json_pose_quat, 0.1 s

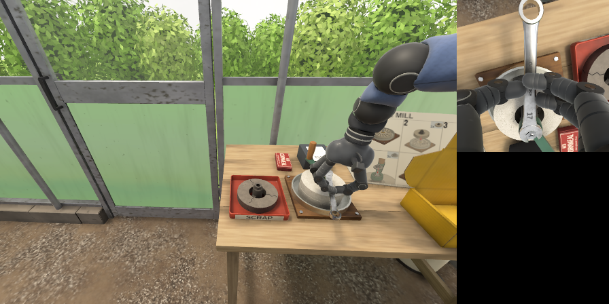R 599 -254 924, 1 9 -100, 23 97 9, 3, tips 0 -20 161, 15 -4 156, -15 14 161. Base. Head 7 32. Camera 143 4 1332, 84 10 -54, 12 -99 -1
{"arm": {"position": [0.599, -0.254, 0.924], "rotation": [0.000, 0.114, 0.992, 0.045], "gripper": 0.003, "thumb": [0.000, -0.020, 0.161], "index": [0.015, -0.004, 0.156], "middle": [-0.015, 0.014, 0.161]}, "base": [0.000, 0.000, 0.000], "head": [0.120, 0.566]}

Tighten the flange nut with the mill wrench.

{"arm": {"position": [0.600, -0.252, 0.924], "rotation": [0.000, 0.115, 0.992, 0.046], "gripper": 0.008, "thumb": [0.000, -0.022, 0.159], "index": [0.015, 0.001, 0.156], "middle": [-0.015, 0.020, 0.161]}}
